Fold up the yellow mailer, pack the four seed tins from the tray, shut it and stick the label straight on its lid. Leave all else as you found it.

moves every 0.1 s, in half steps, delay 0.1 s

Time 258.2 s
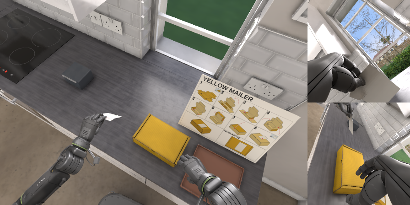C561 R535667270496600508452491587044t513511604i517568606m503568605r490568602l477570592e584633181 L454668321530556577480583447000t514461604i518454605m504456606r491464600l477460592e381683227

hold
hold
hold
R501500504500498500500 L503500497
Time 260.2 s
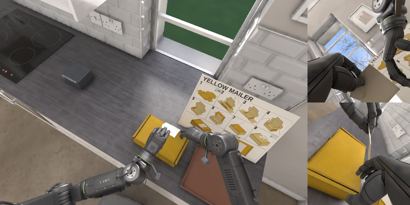C561 R546685303499600501428499569044t513511604i517568606m503568605r490568602l477570592e574649216 L521669307546547575468588465000t513461604i518454605m502456605r491464600l477459592e421687248

hold
hold
L497516492501502504500
L496534489505504507500
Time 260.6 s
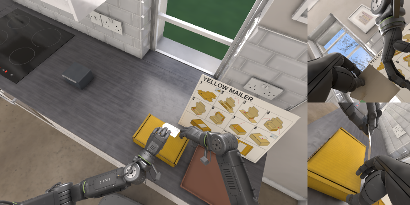C561 R546685303499600501428499569044t513511604i517568606m503568605r490568602l477570592e574649216 L521669307546547575468588465000t513461604i518454605m502456605r491464600l477460592e421687248

L493548486506504511500
L491552486508504510500
L492550488
R494500502 L492546488
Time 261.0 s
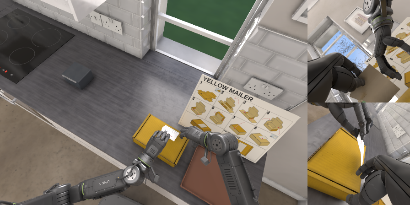C561 R546685303499600501428499569044t513511604i517568606m503568605r490568602l477570592e574649216 L520677305545547576462587469000t513461604i518454605m502456605r491464600l477460592e418688246

R477502513 L490542484501500502500
R459504528 L486538479
R443504537 L484536478
R436504542 L482534481
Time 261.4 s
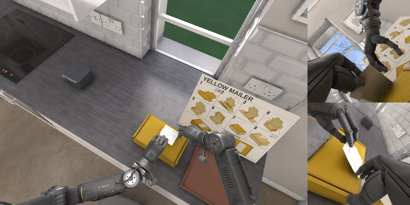C561 R542686306499600501428499569044t513511604i517568606m503568605r490568602l477570592e572650220 L519684302545547576461587470000t513461604i518454605m502456605r491464600l477460592e415688244

R435506543 L485530482
R436510540 L490526484
R446522534 L494516489t501474485i498524486m502512492l500499500
R458534526 L495508493
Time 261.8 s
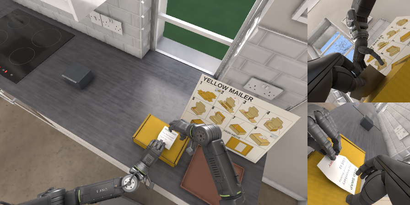C561 R531688314499600500428499569044t513511604i517568606m503568605r490568602l477570592e566652228 L517689300545547576461587470000t513461604i518454605m502456605r491464600l477460592e414689243

R473536514 L497502497
R483530506 Lm500512493
hold
R496506499
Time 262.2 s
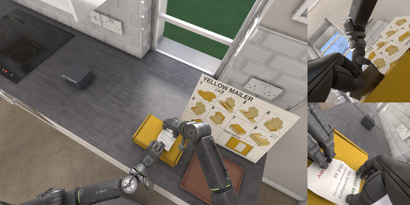C561 R527693316499600501428499569044t513511604i517568606m503567605r490568602l477570592e563654230 L516690299545547576461587470000t513462604i518455605m504456605r491464600l478459592e413689243

hold
hold
Lt500486494i499513494m501506497
Lt501500500i500501500m501500500
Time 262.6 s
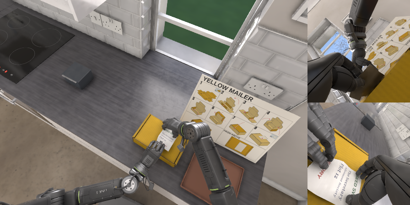C561 R527693316499600501428499569044t513510604i517567606m503567605r490568602l477570592e563654230 L516690299545547576461587470000t513462604i518454605m503456605r491464600l478459592e413689243

Rt500501500m501501501 Lt500501500i499499500m500499500r500499500l500499500
Lt500501500i499498500m500498500r500498500l500498500
Ri501500499 Lt499502500i500498500m499498500r500497500l500497500
Rm500502501 Lt500503500i500498500m500497500r500496500l500496500
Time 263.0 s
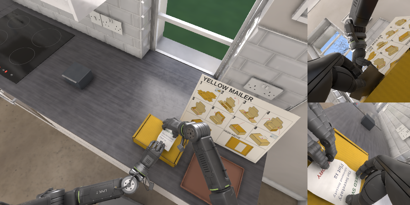C561 R527693317499600501428499569044t513510604i518567605m504567605r490568602l477570592e563654230 L516690299545547576461587470000t513464604i518452605m503454605r491463600l478457592e413689243

Lt499511500i500492500m500492500r499486502l499488500
Lt499515500i500492500m500492500l499487500
Rt500502500i499500501 Lt499515499i500495500m500494500
Rm501502502 Lt499512499r500492501l500495500
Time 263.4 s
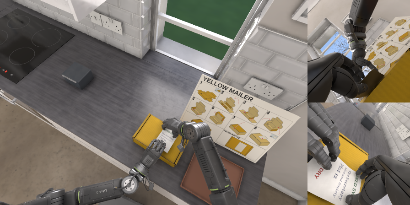C561 R527693317499600501428499569044t513511604i518567605m503567605r490568602l477570592e563654230 L517690299545547576461587470020t514477604i518445605m503445605r490450602l477445592e413689243

Lm501499500l500498500
Rm500503502
Lt498501500
Rt500499500 Lt498499501
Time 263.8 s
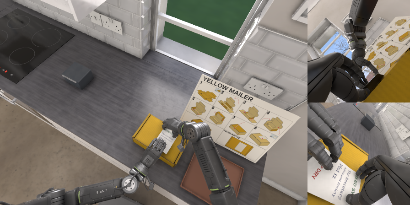C561 R527693317499600502428498569042t513512604i517567606m504567605r490568602l477570592e563654230 L517690299545547576461587470026t514483603i518445605m504445605r490444602l477443592e414689243

L495498498t498498501
Rm500504501 L494500496t498497501
L494500494t498497500
L492500488t498497500
